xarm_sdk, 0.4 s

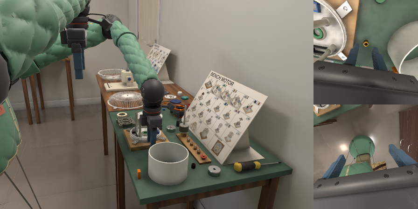R 454 -184 368, 0 0 -100, 0 -100 0, 110. L 695 -96 57, -1 0 -100, 9 -100 0, 34. Camera 511 -948 540, 21 91 -35, 98 -22 3
right.set_servo_cartesian([454.1, -183.5, 368.3, 180.0, 0.1, 0.0])
right.set_gripper_position(850)
left.set_servo_cartesian([694.7, -95.9, 56.5, -179.8, 0.3, 4.9])
left.set_gripper_position(260)

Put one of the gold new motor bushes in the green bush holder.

right.set_servo_cartesian([453.5, -183.8, 368.5, 180.0, 0.1, 0.0])
left.set_servo_cartesian([694.7, -95.6, 49.5, -179.9, 0.2, 5.0])
